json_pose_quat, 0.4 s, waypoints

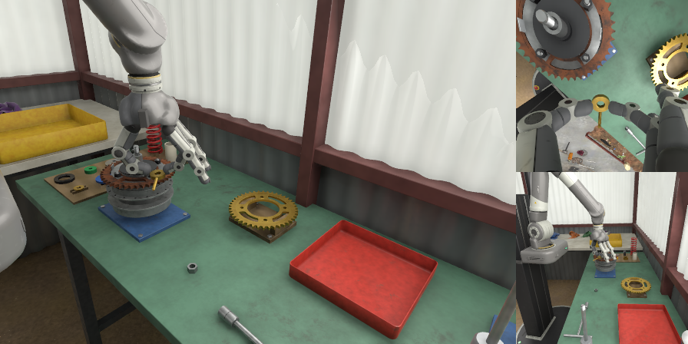R 423 38 918, 4 -3 -100, 82 -58 5, 23, tips 0 -26 158, 30 99 175, 0 20 161, -30 99 175. Base. Camera 140 -581 1243, 61 66 -44, 75 -66 5
{"arm": {"position": [0.423, 0.038, 0.918], "rotation": [0.021, 0.888, 0.459, 0.012], "gripper": 0.023, "thumb": [0.000, -0.026, 0.158], "index": [0.030, 0.099, 0.175], "middle": [0.000, 0.020, 0.161], "ring": [-0.030, 0.099, 0.175]}, "base": [0.000, 0.000, 0.000]}

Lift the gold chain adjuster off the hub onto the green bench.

{"arm": {"position": [0.418, -0.025, 0.869], "rotation": [0.040, 0.995, 0.090, 0.002], "gripper": 0.009, "thumb": [0.000, -0.019, 0.154], "middle": [0.000, 0.007, 0.154]}}
